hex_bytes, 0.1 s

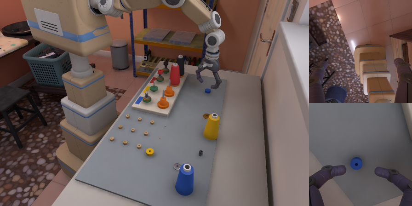R 256 571 904, -1 100 0, -64 -1 77, 49, tips 0 -33 131, 0 33 131. L -286 423 1596, 0 100 0, 82 0 -57, 126, tips 0 75 146, 0 -74 147. Base. Camera 1480, 0 60 80, 100 0 0

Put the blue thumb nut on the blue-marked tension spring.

7EB7E18438117F17A19A8800800800800800800800800800800800800000800800800800800800800800800
